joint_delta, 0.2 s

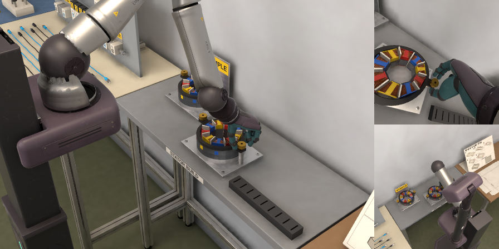R joints -1 63 -29 114 -39 -41 42, 492 -149 936, 0 0 -100, 99 -11 0, 33, tips 15 23 125, 23 71 125, 6 71 126, -10 40 66, -21 39 59. Torso joints 880. Base. Camera -268 -969 1806, 46 67 -58, 81 -58 -2

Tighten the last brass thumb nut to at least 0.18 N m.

R511503502496478483494499t500500500i500500500m501500500r500500500l500500499
